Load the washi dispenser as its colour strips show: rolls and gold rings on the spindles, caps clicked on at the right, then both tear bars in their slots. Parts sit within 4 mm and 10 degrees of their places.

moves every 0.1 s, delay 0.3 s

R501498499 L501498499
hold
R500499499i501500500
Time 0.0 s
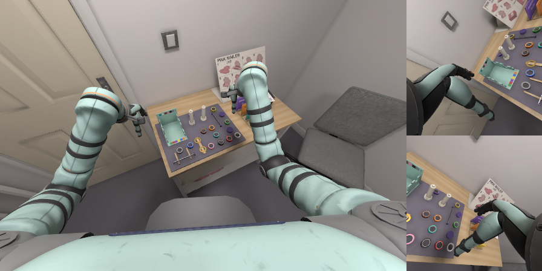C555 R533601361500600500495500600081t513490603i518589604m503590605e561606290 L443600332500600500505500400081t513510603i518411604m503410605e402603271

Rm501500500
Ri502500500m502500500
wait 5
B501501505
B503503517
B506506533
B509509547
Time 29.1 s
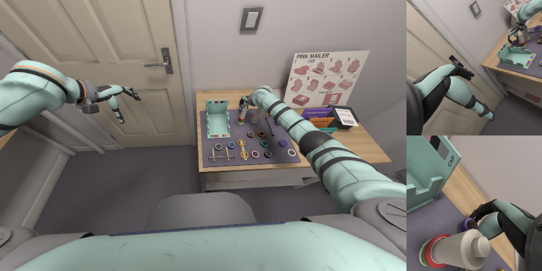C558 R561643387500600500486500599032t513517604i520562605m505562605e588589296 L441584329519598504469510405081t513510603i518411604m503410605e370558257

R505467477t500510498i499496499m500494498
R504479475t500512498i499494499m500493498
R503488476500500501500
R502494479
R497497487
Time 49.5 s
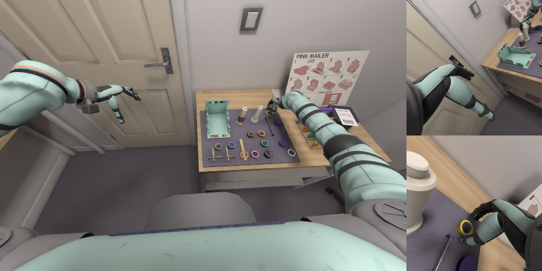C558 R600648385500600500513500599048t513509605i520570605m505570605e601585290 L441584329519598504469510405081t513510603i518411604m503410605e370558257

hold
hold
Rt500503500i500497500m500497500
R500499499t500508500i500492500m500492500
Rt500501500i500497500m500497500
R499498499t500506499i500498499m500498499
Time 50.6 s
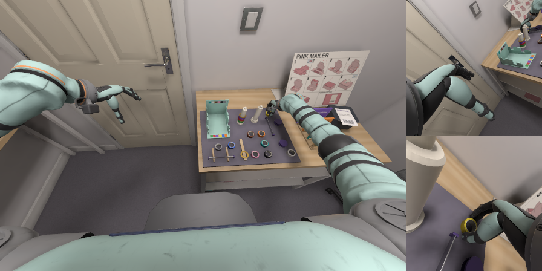C558 R601651385500600500513500599035t513516604i520564605m505564605e599587291 L441584329519598504469510405081t513510603i518411604m503410605e370558257

R497477497t500508499i500499500m500497499
R493465497t501511498i500498499m500495499
R489456497t501507498m500496499
R486454495t500507498
R483455493t500508498i499496499m500495498e513485498
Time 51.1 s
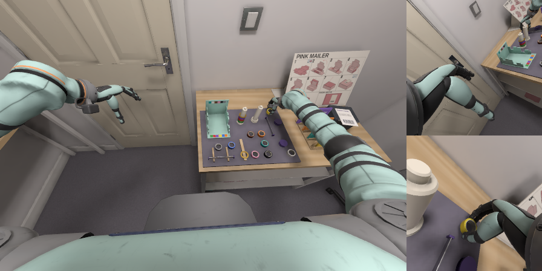C558 R599644384500600500513500599032t513517605i520561605m505562605e602585289 L441584329519598504469510405081t513510603i518411604m503410605e370558257

R480462490t500509498e511487498
R477471487
R471479482t501510499i500495500m500494499
R465486478500499501500
R463495477
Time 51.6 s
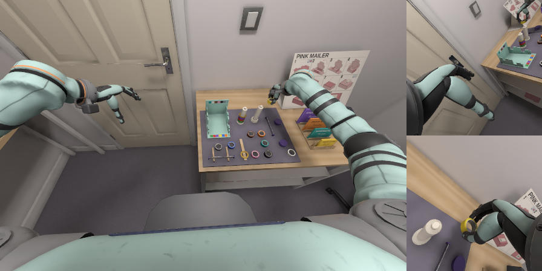C558 R590622381501600500513500599031t513518604i520561605m506562605e610579287 L441583329519598504469510405081t513510603i518411604m503410605e370558257

R463502478
R465504483
R471504489
R479502495
R486500499
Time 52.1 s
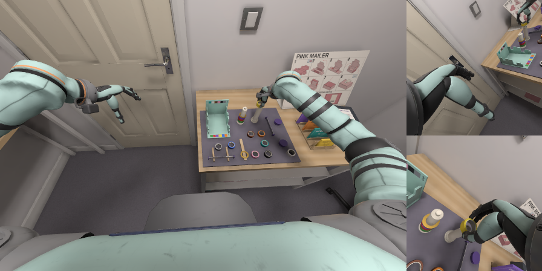C558 R571618370500600501512499599030t513518605i520560605m506561605e611580285 L441583329519598504469510405081t513510603i518411604m503410605e370558258

R492499500
hold
hold
hold
hold
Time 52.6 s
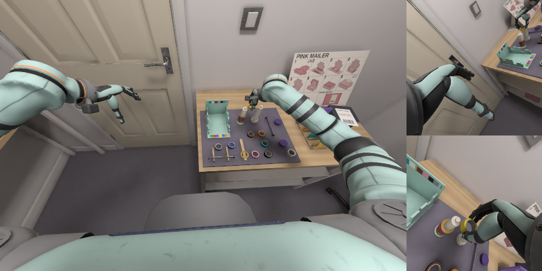C558 R562620369500600500512500599030t513518605i520560605m506561605e606583287 L441583329519598504469510405081t513510603i518411604m503410605e370558257

hold
hold
R501499499
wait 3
R492499502
R484500504
R485503503
R489505502
R494506500
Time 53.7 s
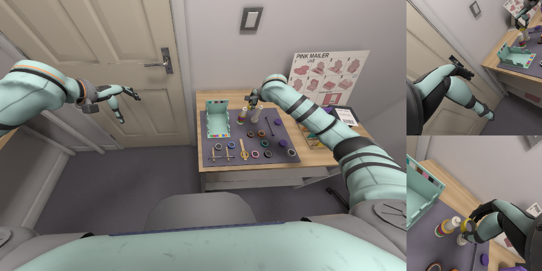C558 R561620369500600500512500599030t513518605i520560605m506561605e605583288 L441583329519598504469510405081t513510603i518411604m503410605e370558258

R499507499
R501511498
R501515499
R500518499
R500519499
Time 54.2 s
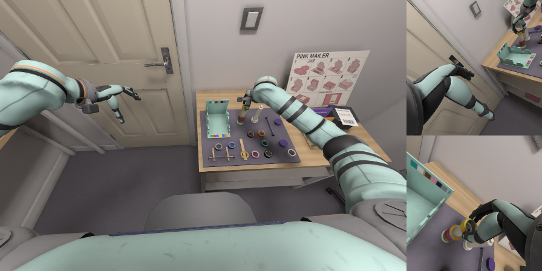C558 R556623371500600500512500599030t513518605i520560605m506561605e601586290 L441583329519598504469510405081t513510603i518411604m503410605e370558257

R501515499
R500510499
R500505499
hold
hold
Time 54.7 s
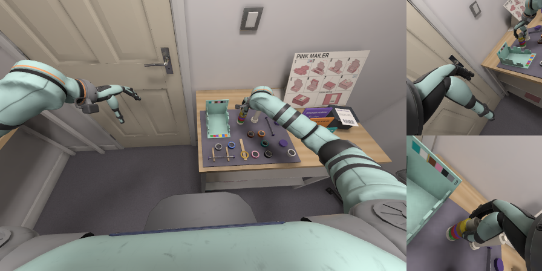C558 R556633371500600500512500599030t513518605i520560606m506561605e600589288 L441583329519598504469510405081t513510603i518411604m503410605e370558257

hold
R501498499t500505499i499498499m500497499
R501497499t500501500i500499500m500499500
Rt500499500i500501500m500501500
R500496499t500499500i500502500m500502500
R500491499t500498500i500503500m500503500
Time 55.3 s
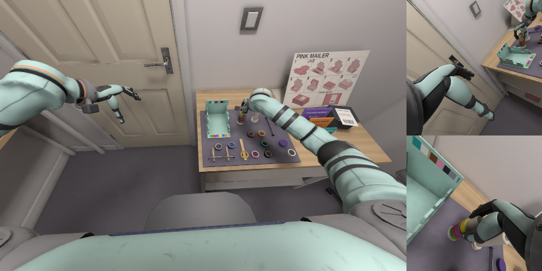C558 R556635371500600500512500599031t513517605i520561605m506562605e599590288 L441583329519598504469510405081t513510603i518411604m503410605e370558257

R500485499t500497500i500503500m500503500
R500478497t500493500i500507500m500507500
R499472495m500505500
R498471492e505488504
R496473488e506489503
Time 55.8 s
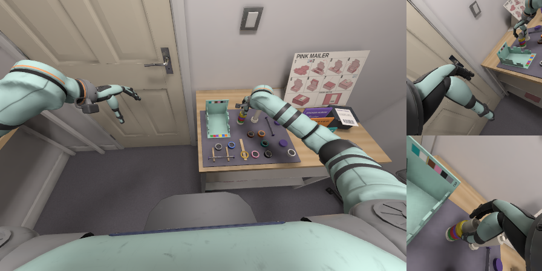C558 R556630370500600500512500599038t513514605i520564605m506565605e600589288 L441583329519598504469510405081t513510603i518411604m503410605e370558257

R493482481
R490493473
R486505464
R483515458
R483523459499501500500
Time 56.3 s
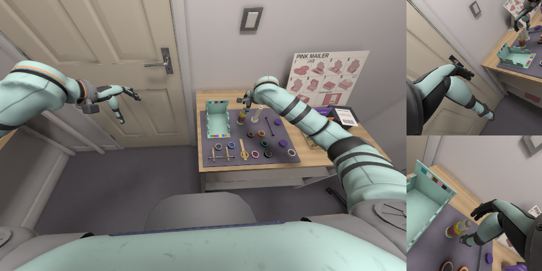C558 R553618363500600501512499599048t513509605i520569605m506570605e604585289 L441584329519598504469509405081t513510603i518411604m503410605e370558257

R483529461
R484532464
R486533468
R489529474
R491523480
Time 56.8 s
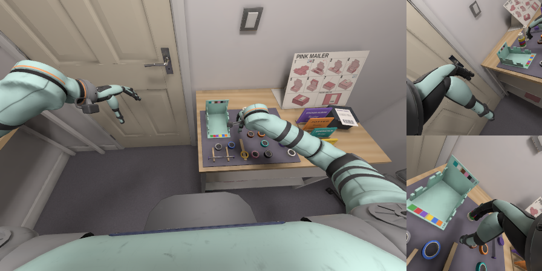C558 R544630342500600500513500599048t513509605i520569605m506570605e604594280 L441584329519598504469510405081t513510603i518411604m503410605e370558258

R495518488e497506495
R498513495
R501506498
R501501499
hold
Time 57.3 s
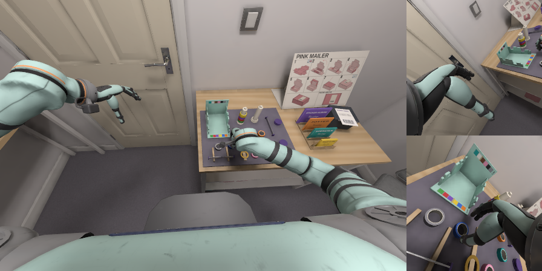C558 R538644332500600500513500599048t513509605i520569605m506570605e602602272 L441584329519598504469510405081t513510603i518411604m503410605e370558258

hold
hold
R500506499500500499500
R500514499
R500514500
R500510499
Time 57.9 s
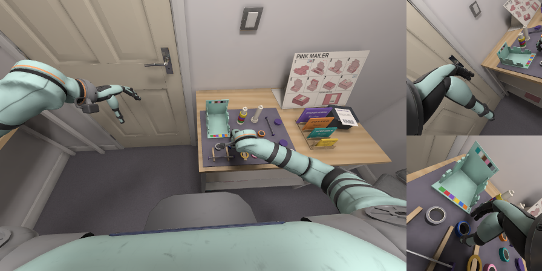C558 R538646332500600500513500599048t513509605i520569605m506570605e602602272 L441583329519598504469510405081t513510603i518411604m503410605e370558258

R500505499
hold
hold
hold
Rt500507500i500494500m500494500
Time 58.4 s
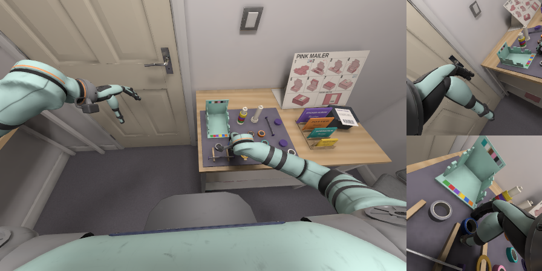C558 R538652332501600500513500599048t513509605i520569605m506570605e600604271 L441583329519598504469510405081t513510603i518411604m503410605e370558258

Rt500512500i500489500m500489500
Rt500505500i500498500m500498500
Ri500499500m500499500
R501498499i500496500m500499500
Rt500505499i499495499m499496499
R500497499t500509498i499495499m499494498
R501496500t501511498i499496499
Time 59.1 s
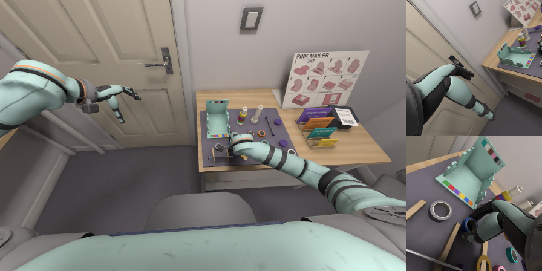C558 R538652332500600500513500599036t513516605i520564606m506564606e600604271 L441583329519598504469510405081t513510603i518411604m503410605e370558258

R503490502m500496499
R506483505i500495499m500496499
R513475513e510485510
R521470521
R525467527
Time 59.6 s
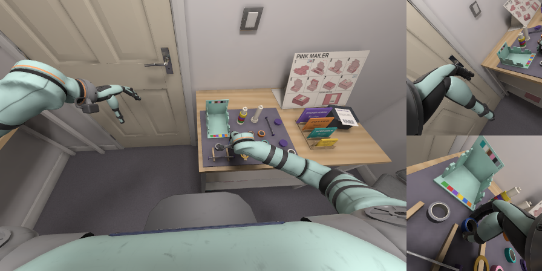C558 R539650332500600500513500599031t513518604i520561605m505562605e601603271 L441583329519598504469510405081t513510603i518411604m503410605e370558258

R528466530
R529467532
R528468534
R525472536
R521477535t499507499i499497500
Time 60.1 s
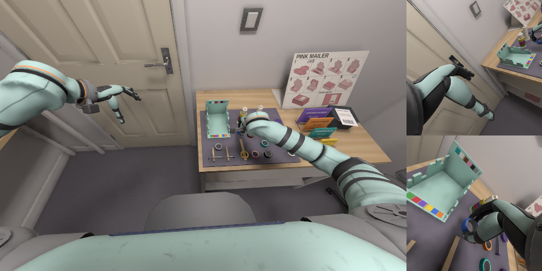C558 R550634345500600500513500599031t513518604i520560605m505562605e608593277 L441584329519598504469510405081t513510603i518411604m503410605e370558258

R515484530
R509491523
R501495514t500508498m500495499
R495497507t500509498
R496498502
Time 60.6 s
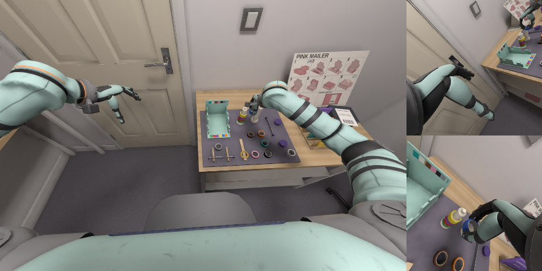C558 R562621364501600499513501599030t513518604i520559605m505562605e609582285 L441584329519598504469510405081t513510603i518411604m503410605e370558257

Ri500497499
Rt500508499m500494499
R500499499500500501500
hold
hold
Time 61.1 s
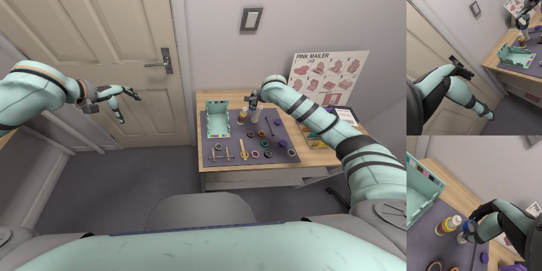C558 R562620368501600500513500599029t512519604i520559605m505562605e607582288 L441584329519598504469510405081t513510603i518411604m503410605e370558257

R492500501501500499500
R485501504502500499500
R484502505
R486504503501500500500
R492506501
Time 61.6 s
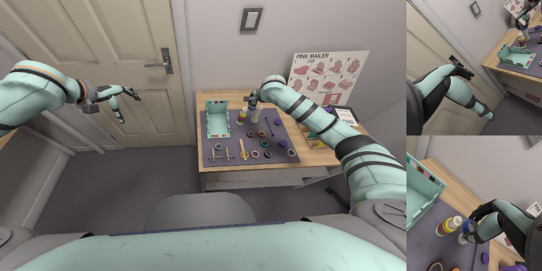C558 R560621369500600500513500599029t512518604i520558605m505562605e606582288 L441584329519598504469510405081t513510603i518411604m503410605e370558257

R498507500501500500500
R500507499
R501508499
R501512499
R500514499
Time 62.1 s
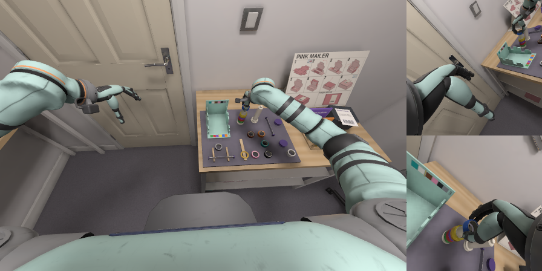C558 R555624371501600502513498599029t512518604i520558605m505562605e601585290 L441584329519598504469510405081t513510603i518411604m503410605e370558257

R500512499
R501509499e499500500
Re500499501
R500500499
hold
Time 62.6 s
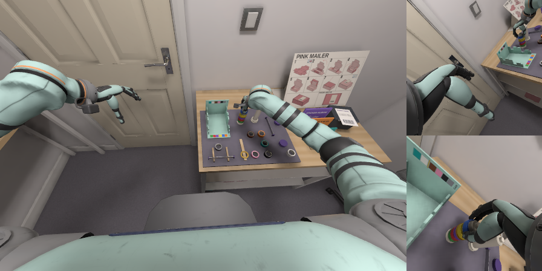C558 R555631371501600502513498599029t512518604i520558605m505562605e600588289 L441584329519598504469510405081t513510603i518411604m503410605e370558257

hold
R501498499t500506499i500499500m500495499
R501497499t500502500m500498500
Rt500499500i500501500m500501500
R500496499t500499500i500501500m500501500
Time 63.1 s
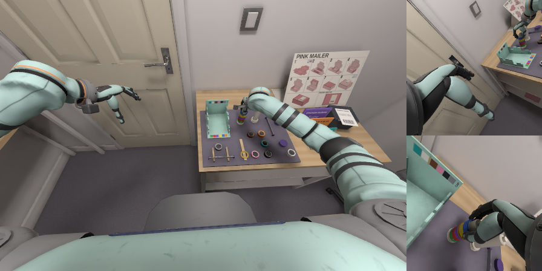C558 R555633371501600502513498599029t512518604i520558605m505562605e600588290 L441584329519598504469510405081t513510603i518411604m503410605e370558257

R500491499t500498500i500502500m500502500
R501485498t500498500i500503500m500502500
R507482496t500494500i500507500m500505500
R514481493t500493500i500508500m500506499
R522483486i500507500m500504499
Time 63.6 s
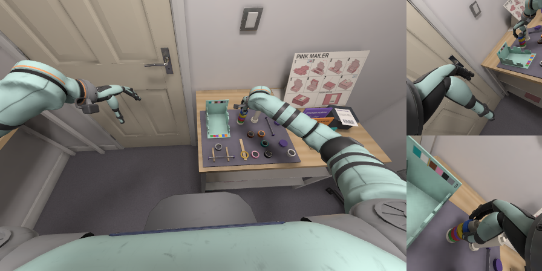C558 R555631371501600502513498599033t512516605i520559605m505564606e600587290 L441584329519598504469510405081t513510603i518411604m503410605e370558257

R527489479499499500500t501497500
R530499473
R531511470499500501500
R530524471
R527534474499500500500
